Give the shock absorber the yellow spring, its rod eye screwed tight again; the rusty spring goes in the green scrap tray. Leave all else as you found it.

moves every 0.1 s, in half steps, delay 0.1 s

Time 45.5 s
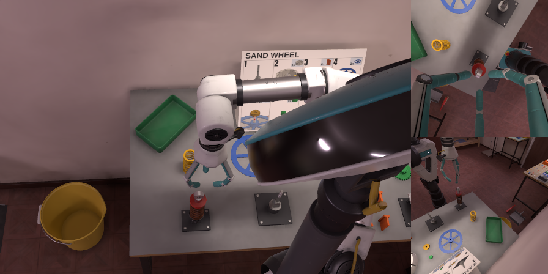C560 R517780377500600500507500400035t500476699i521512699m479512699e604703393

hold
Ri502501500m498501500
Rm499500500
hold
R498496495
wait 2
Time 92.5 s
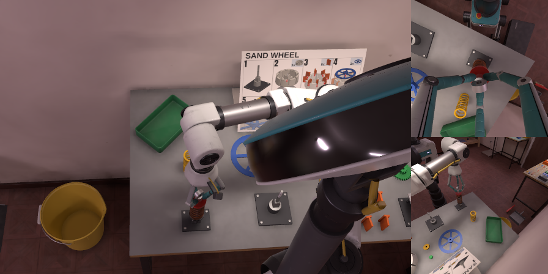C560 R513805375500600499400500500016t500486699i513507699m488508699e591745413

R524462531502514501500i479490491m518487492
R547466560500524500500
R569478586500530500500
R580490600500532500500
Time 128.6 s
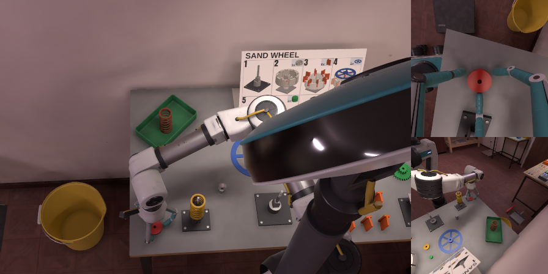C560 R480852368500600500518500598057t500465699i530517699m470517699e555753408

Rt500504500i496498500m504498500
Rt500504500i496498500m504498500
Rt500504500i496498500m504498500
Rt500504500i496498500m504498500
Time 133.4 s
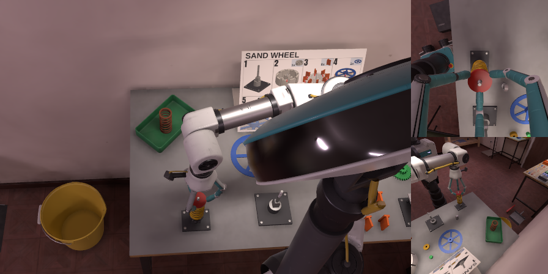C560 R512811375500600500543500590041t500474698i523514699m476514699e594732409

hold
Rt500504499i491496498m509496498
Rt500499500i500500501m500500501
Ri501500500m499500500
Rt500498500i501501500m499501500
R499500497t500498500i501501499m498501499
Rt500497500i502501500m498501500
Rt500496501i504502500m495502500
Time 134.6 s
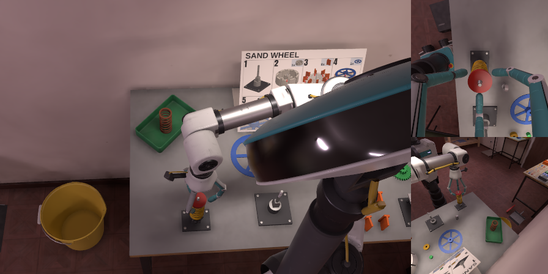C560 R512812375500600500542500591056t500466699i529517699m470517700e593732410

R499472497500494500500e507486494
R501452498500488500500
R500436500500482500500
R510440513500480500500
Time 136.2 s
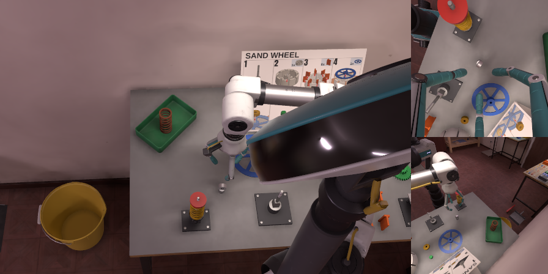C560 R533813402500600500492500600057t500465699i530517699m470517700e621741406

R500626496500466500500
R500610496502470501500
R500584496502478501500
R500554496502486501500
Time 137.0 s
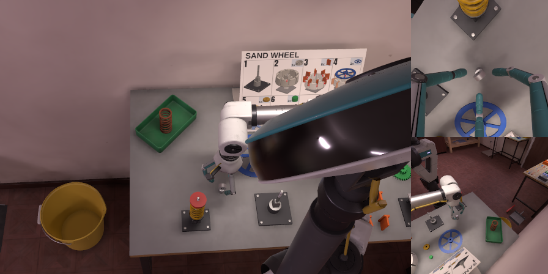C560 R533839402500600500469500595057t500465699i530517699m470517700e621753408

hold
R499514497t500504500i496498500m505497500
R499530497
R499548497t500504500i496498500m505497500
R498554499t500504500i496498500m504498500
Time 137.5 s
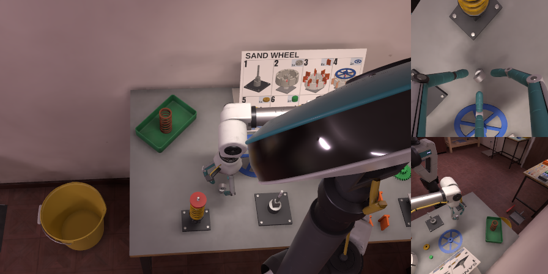C560 R533842402500600500469500595049t500469699i527516699m474515700e620754408

R501554498t500501500i499499500m502499500e502522501
R501548498t500505499i493496498m507496498e500518500
R499530497t500502500i498499500m501500500
R499516497t500503499i496498499m504498499
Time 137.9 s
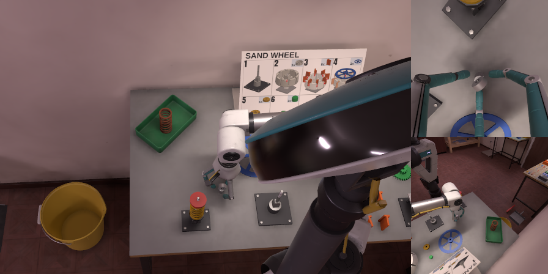C560 R533850402500600500469500595037t500474699i522513698m480512699e620758409

Rt500499501i502501501m497502501
hold
Rt500499501
hold
Rt500505500i496498500m504497500
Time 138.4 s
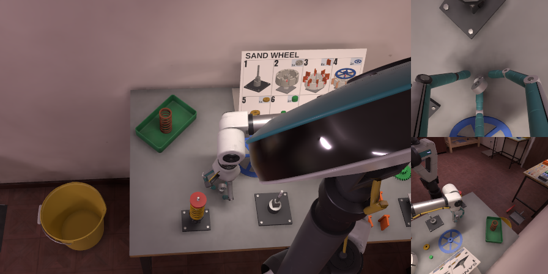C560 R533852402500600500469500595040t500473700i523513699m477513699e619759409

hold
Rt500505500i496498500m504497500
Rt500505500i496498500m504498500
Rt500505500i496498500m504498500
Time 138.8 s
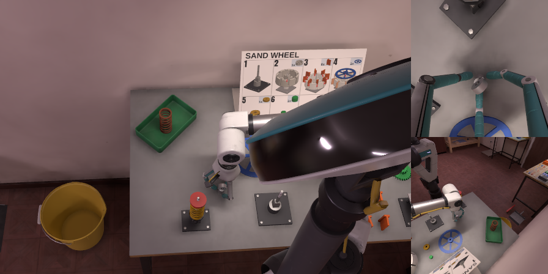C560 R533852402500600500469500595030t500479700i518511699m482510699e619759409

Rt500505500i496498500m504498500
Rt500505500i497498500m504498500
Rt500505500i497498500m504498500
Rt500501500i501500500m501500500
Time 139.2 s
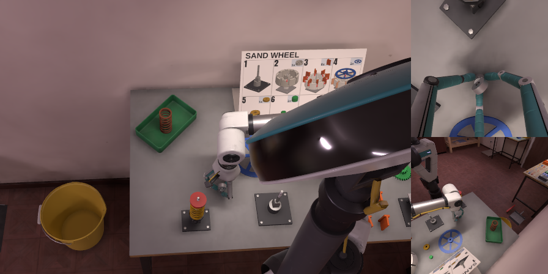C560 R533852402500600500469500595020t500485700i514509699m486508700e619759409

Rt500506497i493495497m508495497
Rt500512495i485491494m515491493
Rt500517493i479488491m521487490
R499488497500496500500t500516494m520488491
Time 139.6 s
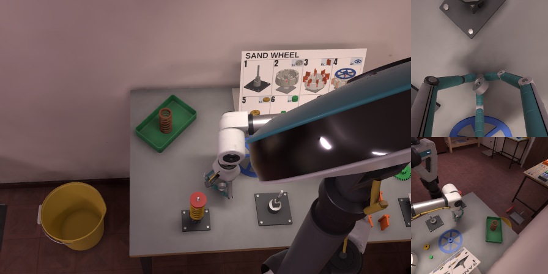C560 R533852402500600500469500595017t500486699i514508699m487508699e619759409

R499470497500490500500t500515495i479488492
R499446497500480500500m519487492
R499424497500468500500
R499406497500460500500
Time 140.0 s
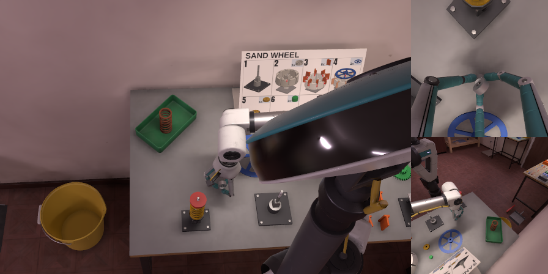C560 R533847402500600500462500593016t500487698i513508699m488508699e620757408

R499398497500454500500
R498396495500452500500e507458492
R496398494501450498500e505454493
R495402491501452498500
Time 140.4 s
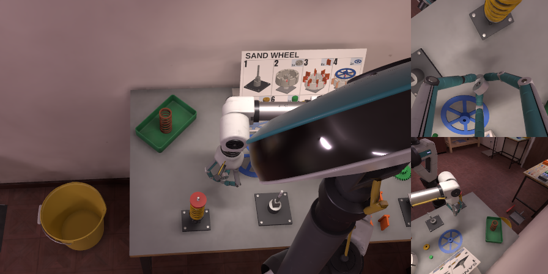C560 R533831402499600500440499580016t500487698i513508699m487507699e621751407

R492406488499452497500
R489412485498452499500
R486416481500450500500
R480422475500450500500
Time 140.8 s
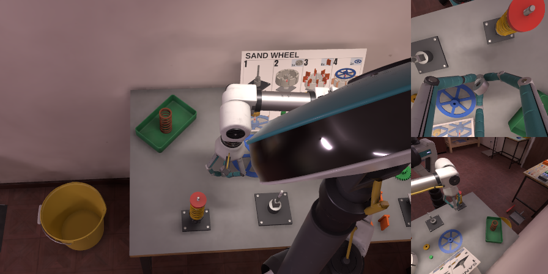C560 R532817400500600500422500563016t500487698i513508699m487507699e620744407

R477430467500450500500m520489491
R471440460501452498500e468472504
R466452452501452498500e461474506
R457466441500452500500e452476506
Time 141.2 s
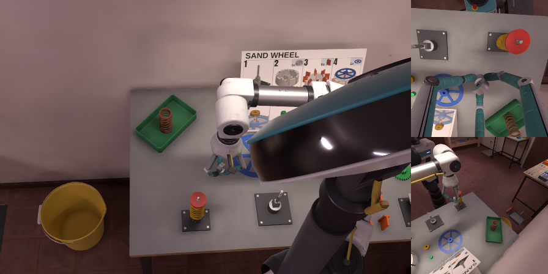C560 R528804395500600500406500535016t500487698i513508699m488508699e616740407

R448478431500452500500
R444490425500452500500
R441498422500452500500
R446504426500454500500i479489491m520488492
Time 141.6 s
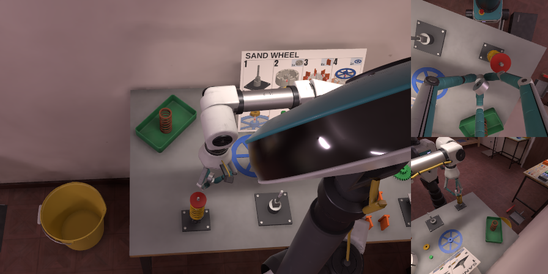C560 R520801385500600500400500508016t500487698i513508699m488508699e606736409

R457510441498460499500
R472510458498472499500
R486506477499484502500
hold
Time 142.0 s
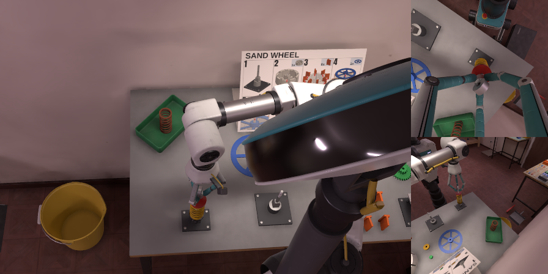C560 R513803376501600500401501486016t500487698i513509699m488508699e594736411

hold
R499498497
hold
Rt500514496i479488491m520488491
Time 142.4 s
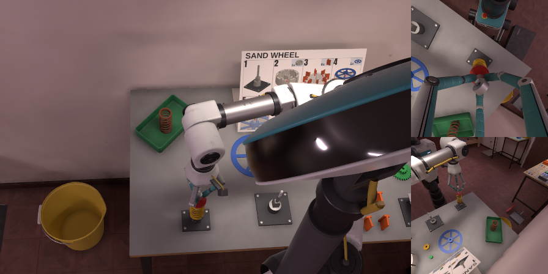C560 R513803375500600500401500484016t500487698i513509699m488508699e594736411

R499504497
R501510498
R501514498
R499514497e506504500
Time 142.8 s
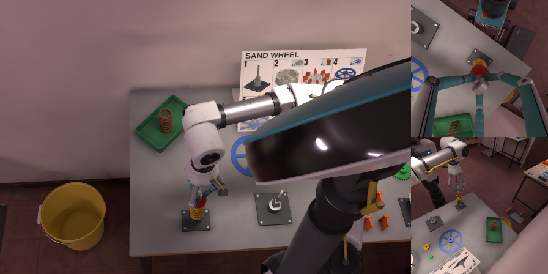C560 R513804375500600500401500485016t500487699i513508699m487507699e594736411

R499512497
R499510497
R499508497
hold
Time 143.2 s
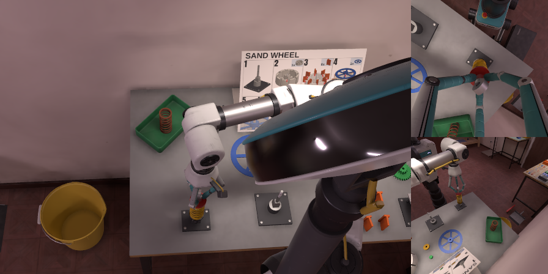C560 R513806375500600500401500485016t500487699i513508699m487507699e594737411

hold
R497500497501508498500
R497500497501518498500
R497500497500538500500
R497500497500558500500
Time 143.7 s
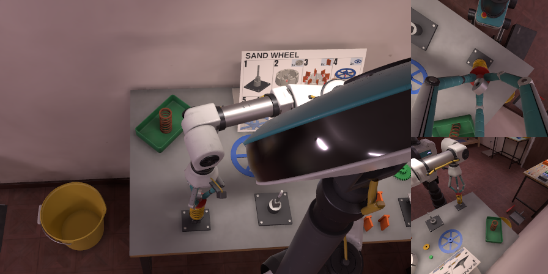C560 R513806375500600500401500488016t500487699i513508699m488507699e593737411

R497500497500588500500e510482496
R497500497500614500500
R497500497500630500500
R497500497500638500500e509478493
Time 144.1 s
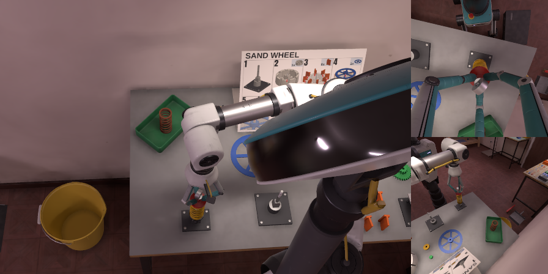C560 R513806375500600500405500531016t500486699i513507699m488507699e593734410

R497500497500640500500
R497500497500642500500e509468489
R499500497500642500500
R499500497500640500500
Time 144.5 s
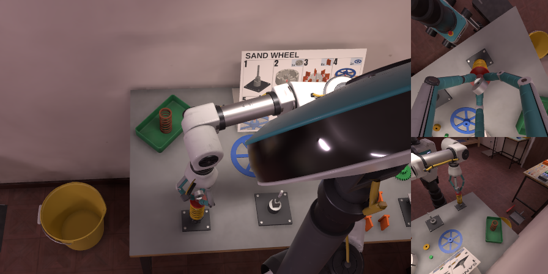C560 R513807375500600500456500590016t500487699i513507699m488507699e594730409

R499500497500640500500e512470487
R498500499500640500500
R498500499500642500500e509464484
R499500497502642501500t500515495i478491491m519488492
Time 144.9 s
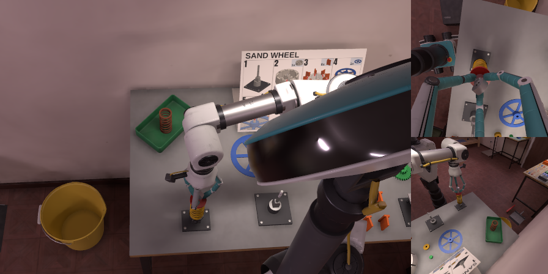C560 R513807375500600499534501594016t500487699i513507699m488507699e595724407

R499500497501642498500
R499500497501640498500e505464483
R501500498500640500500
R501500498500640500500e505458476
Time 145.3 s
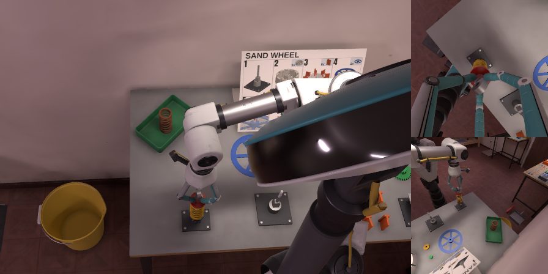C560 R512807375500600500591500540016t500486699i513508698m488507699e594718404

R501500498500640500500
R501500498500640500500
R501500498501642498500e500458474
R500500496501642498500i480489492
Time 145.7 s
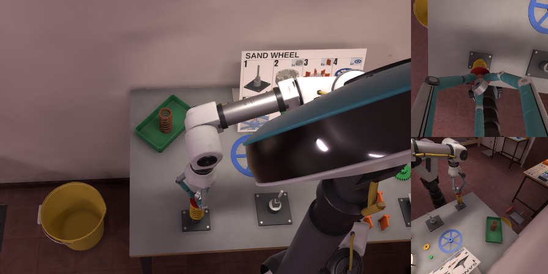C560 R512807375500600500593500462016t500487699i512508698m487507699e595711400

R500500496501640498500e494452467
R500500496500640500500
R500500496500640500500
R500500496500640500500e492452462
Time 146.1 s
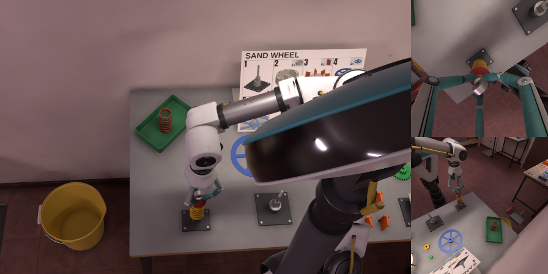C560 R512807375500600500537500407016t500486699i513507698m488507699e593703395

R500498496500642500500e495468474
R500498496500642500500e499484487
R500500496500642500500e500492494
R499500497500632500500
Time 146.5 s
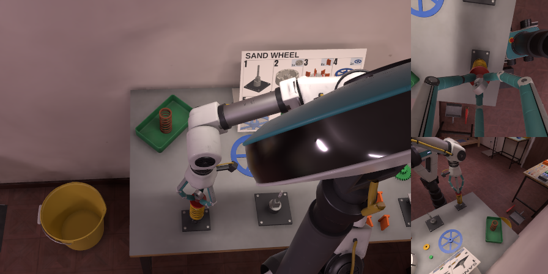C560 R512807375500600500458500409016t500486699i513507698m487507699e592697390

R500498496500596500500
hold
hold
hold
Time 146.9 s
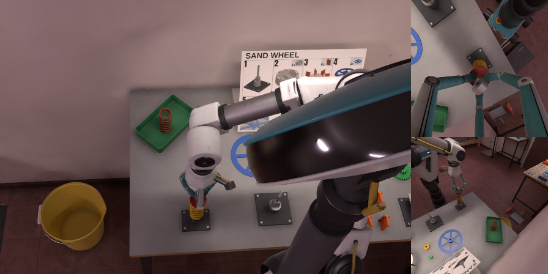C560 R513807375500600500414500449016t500486699i513508698m487507699e591694387

hold
hold
R497498497500496500500t500508497i489495496m510494496
R497496497500490500500t500501500i500500501m501500500
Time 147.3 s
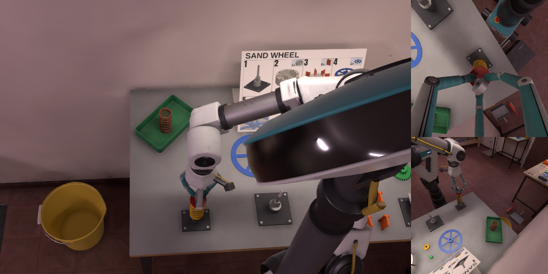C560 R513807375500600500413500451016t500486699i513508698m487507699e591694387

R497496497500466500500t500499500i501500500m499501500
R499498497500440500500t500499500i501501500m499501500
R499498497500406500500t500499499i502501499m499501499
R499498497500382500500t500498500m498501500
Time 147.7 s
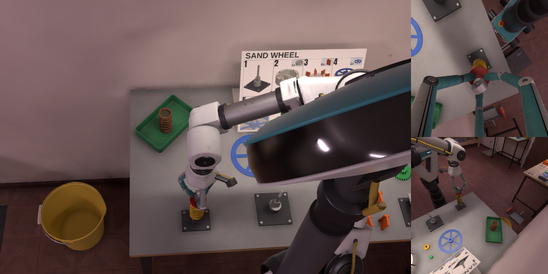C560 R513806375500600500426500433021t500484700i514509699m485508699e592695389

R499498497500366500500t500498500i502501500e514552540
R499498497500360500500i499500500m499501500
R499498497502358501500t500498500i500500501
R499498497502358501500i501500501m500501500e511550532
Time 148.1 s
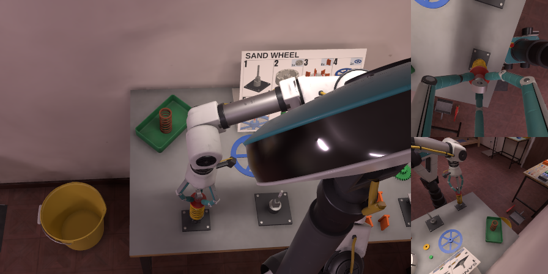C560 R512806375500600499492499400024t500482699i515510699m484509699e594703395

R499498497500358500500
R499498497500358500500
R499500497500356500500m499500500e507546526
R499500497502356501500
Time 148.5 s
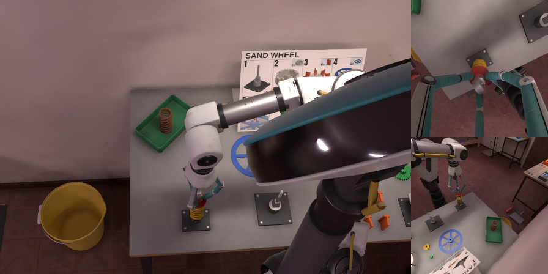C560 R512806375500600499567500426026t500480699i516510699m484510699e595712400

R499498497502356501500
R500498496500358500500e505540519
R499498497500358500500
R499498497500358500500
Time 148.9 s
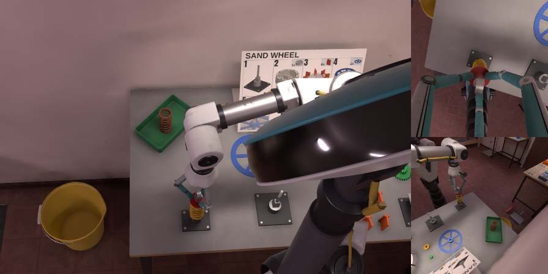C560 R513806375500600500600500499026t500480699i516510700m483510699e595718404

R499498497502356501500
R499498497502356501500e503536514
R499498497500356500500
R499498497500356500500
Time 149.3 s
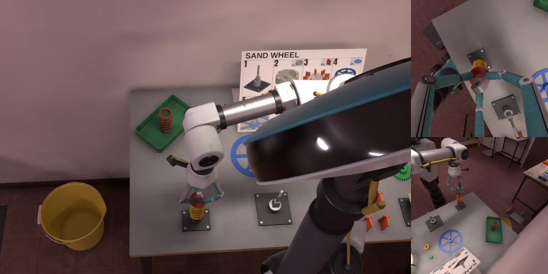C560 R512806375500600500576500565026t500480699i516510700m483510699e595725407

R499500497500358500500e502534512
R499500497500358500500
R499498497500358500500
R500498496500356500500
